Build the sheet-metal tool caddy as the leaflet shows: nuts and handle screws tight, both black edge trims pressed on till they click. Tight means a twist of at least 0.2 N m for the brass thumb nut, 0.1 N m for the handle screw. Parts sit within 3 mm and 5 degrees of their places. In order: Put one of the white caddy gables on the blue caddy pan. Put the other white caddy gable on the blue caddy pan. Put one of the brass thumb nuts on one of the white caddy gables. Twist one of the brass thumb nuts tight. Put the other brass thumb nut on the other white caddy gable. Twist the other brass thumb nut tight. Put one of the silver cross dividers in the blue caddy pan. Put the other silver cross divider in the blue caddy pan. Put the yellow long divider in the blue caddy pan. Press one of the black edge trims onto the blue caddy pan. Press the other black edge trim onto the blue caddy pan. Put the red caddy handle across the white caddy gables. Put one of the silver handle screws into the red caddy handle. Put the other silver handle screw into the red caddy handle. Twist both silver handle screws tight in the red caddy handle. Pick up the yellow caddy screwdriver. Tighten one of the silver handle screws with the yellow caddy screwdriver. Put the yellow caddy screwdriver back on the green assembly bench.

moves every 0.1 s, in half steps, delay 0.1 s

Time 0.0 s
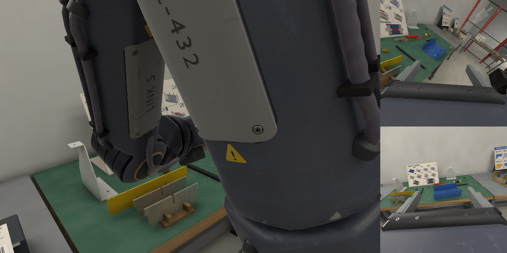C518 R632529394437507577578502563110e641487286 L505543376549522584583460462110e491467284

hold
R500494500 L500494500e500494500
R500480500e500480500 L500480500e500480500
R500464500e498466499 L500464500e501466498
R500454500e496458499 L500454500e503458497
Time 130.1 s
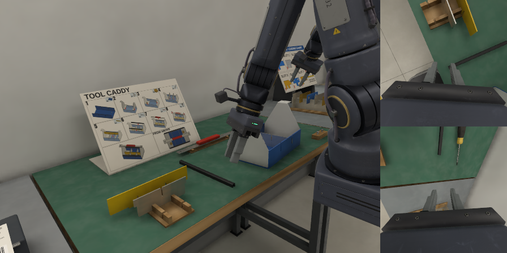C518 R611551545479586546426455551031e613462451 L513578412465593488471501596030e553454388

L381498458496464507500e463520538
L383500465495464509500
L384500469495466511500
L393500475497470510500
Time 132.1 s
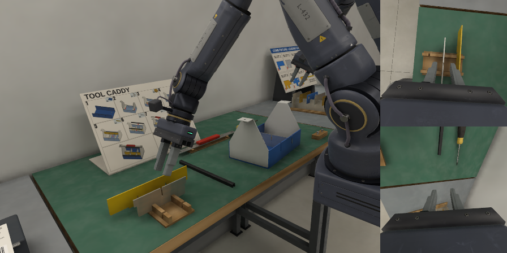C518 R611551545479586546426455551031e613462451 L473579402464588470435500576030e537465402

L505538503
L501534498
L497532495
L494528492
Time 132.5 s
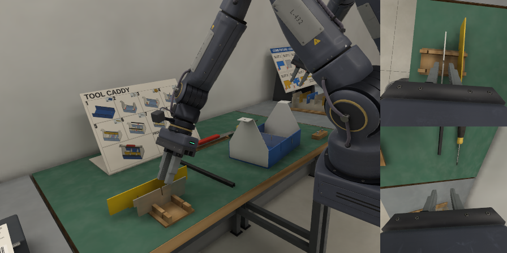C518 R611551545479586546426455551031e613462451 L474587403464588469435500576022e533469408

L492526490
L494522492
L497512495
hold
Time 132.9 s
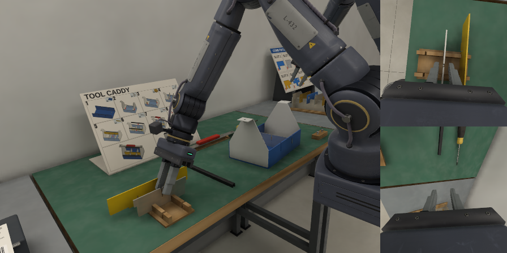C518 R611551545479586546426455551031e613462451 L472593401465588469435500576022e530473410

hold
L502498499500500500478
hold
hold
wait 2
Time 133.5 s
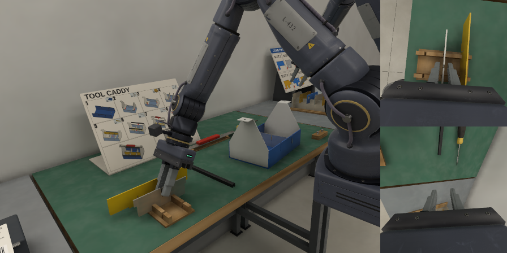C518 R611551545479586546426455551031e613462451 L472593401465588469435500576004e530473410

hold
hold
hold
L501472498
L502446501
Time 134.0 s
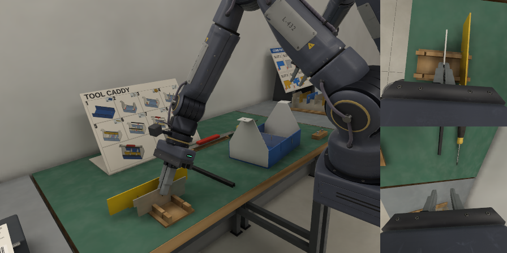C518 R610551545479586546426455551031e613462451 L472591401465588469435500576002e531472409

L514434504502498501500
L527430509502492499500
L554434521507478498500
L582442534511464497500
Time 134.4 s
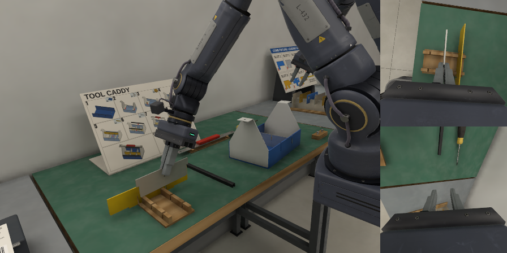C518 R611551545479586546426455551031e613462451 L478576404468590469429498570002e540462398

L596442544512458495500
L600438552510456494500
L597438555510454494500
L595438556508454494500
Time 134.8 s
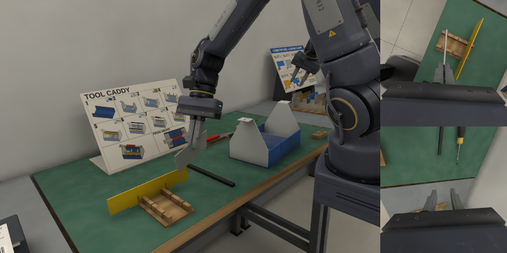C518 R611551545479586546426455551031e613462451 L499563414481593469410496544002e550456391

L594438560506454493500e535488495
L592442566504454493500
L591444570503452495500
L590448574502452494500
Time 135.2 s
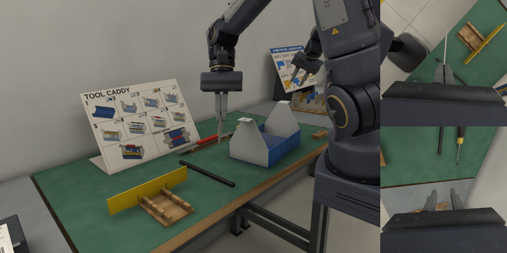C518 R611551545479586546426455551031e613462451 L519550428496595468400499510002e557453390

L588460580500454494500
L586470587497454495500
L583488593495452495500
L580508596495452495500
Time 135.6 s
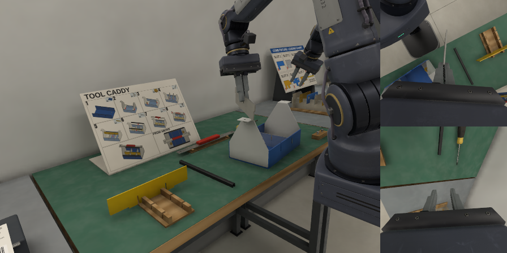C518 R611551545479586546426455551031e613462451 L538544446511594467403502475002e561455401

L568536593493452494500e519530598
L559558590491452495500
L542580582491454495500
L529594568491456495500
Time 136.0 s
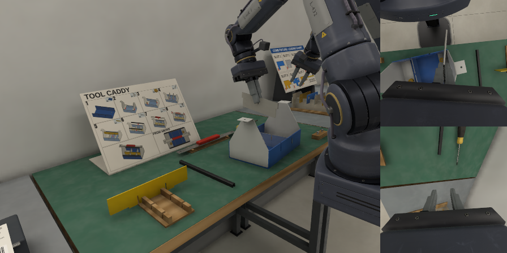C518 R611551546479586546426455551031e613462451 L551555466525591467418502443002e564463423

L520590549491462495500
L512578534492472498500
L504566518496482499500
L500554506
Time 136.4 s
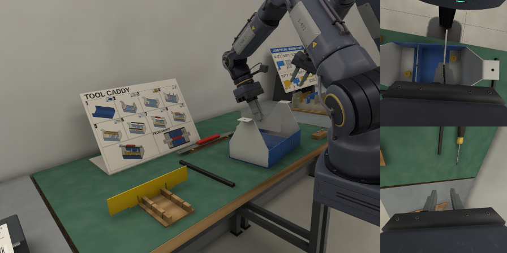C518 R611551546479586546426455551031e613462451 L554573474534588468432500427002e562474436

L501530498
hold
L501500498
hold
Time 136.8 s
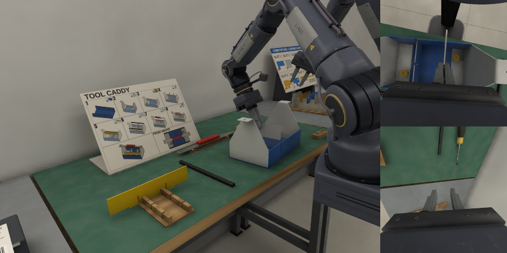C518 R611551545479586546426455551031e613462451 L554577474535588469432500426002e561476437

hold
hold
hold
L499498498
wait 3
L501504498503500505500
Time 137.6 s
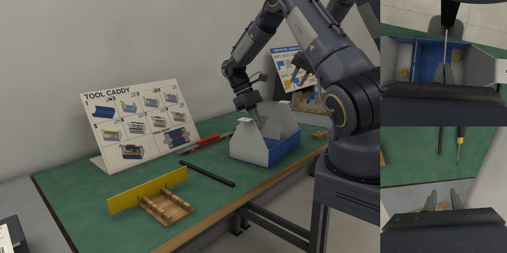C518 R611551545479586546426455551031e613462451 L554577474535588469432500426002e561476437

L500510500504502507500
L502510499503502505500
L503508495
L503506495
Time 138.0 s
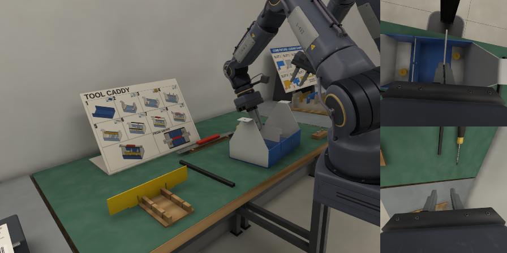C518 R611551545479586546426455551031e613462451 L554579474531590470432499427002e563476438

L503504497499500498500
L501506498497500497500
L500512500497500497500
L501522498499500498500
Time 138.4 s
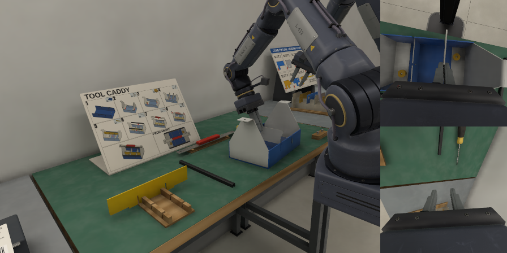C518 R611551545479586546426455551031e613462451 L554580474533589468432499427002e562478439

L499528498499500498500
L498524499
L498518499
L501514498
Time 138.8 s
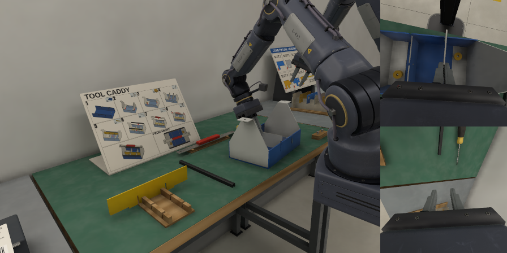C518 R611551546479586546426455551031e613462451 L554586474534588467432499427002e560481442

L501510498
L501506498
hold
hold
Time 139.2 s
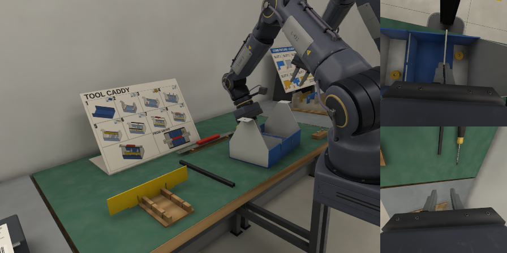C518 R611551545479586546426455551031e613462451 L554588474534588468432499427002e560482443

hold
L501516498e503512511
L501532498e502522517
L501530498
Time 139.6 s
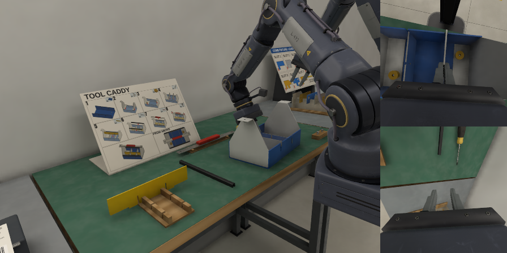C518 R611551545479586546426455551031e613462451 L554592474534588467432499427002e560484444

L501520498500500500520
L501508498
hold
hold
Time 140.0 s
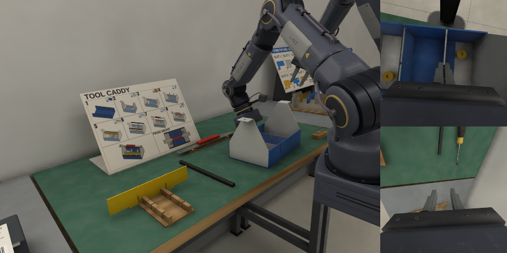C518 R611551545479586546426455551031e613462451 L554594474534588467432499427002e560486445

hold
L501500498
hold
hold
L492476506
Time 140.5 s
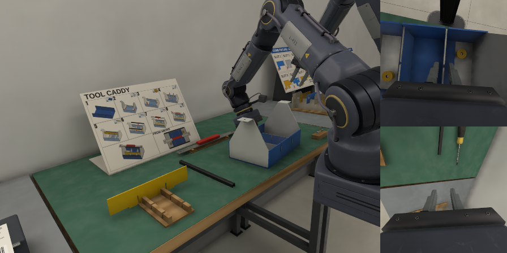C518 R611551545479586546426455551031e613462451 L554595474534588467432499427022e560486445

L482450514500500500508
L472430519502502501500
L462420517502506501500
L443414505508522502500
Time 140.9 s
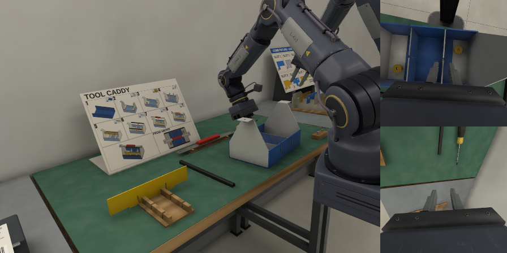C518 R611551545479586546426455551031e613462451 L548581478533589468430500428030e558482442

L426416491514536504500
L413428470514544504500
L403446453512546503500e475474462
L398464442512546503500e473478462
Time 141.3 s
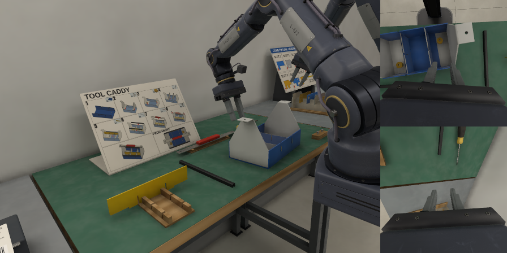C518 R611551545479586546426455551031e613462451 L529566473521592468412504453030e554475433

L397478435509546505500
L399486429507546504500
L402494426505546503500
L402502424505546505500
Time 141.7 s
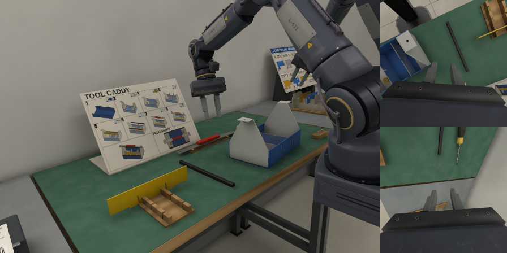C518 R611551545479586546426455551031e613462451 L506562459508595469401504487030e546471423

L407506423505546505500
L407510421502548507500
L408514419498548506500
L412516418497546505500
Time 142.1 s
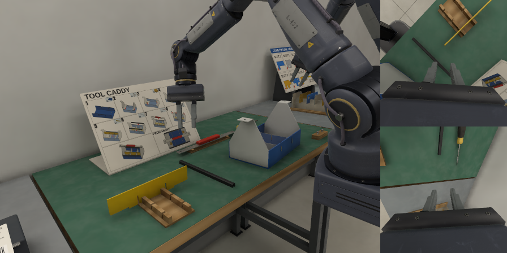C518 R611551545479586546426455551031e613462451 L485565442494595470402501522030e539469414

L413518415497546505500
L419520414497546505500e475502469
L422522411494546507500
L438524409492546506500
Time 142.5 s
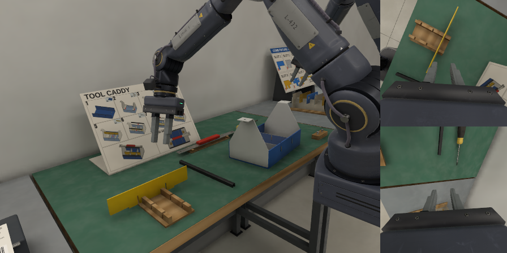C518 R611551545479586546426455551031e613462451 L466570423480594472416499555030e532470406

L455524411492544506500
L475520423492536506500
L492514446495524505500
L499506473498512501500
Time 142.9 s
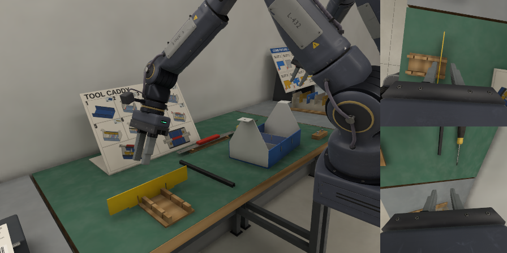C518 R611551545479586546426455551031e613462451 L459575407470592473434500575030e530469399

hold
hold
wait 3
L504498501
hold
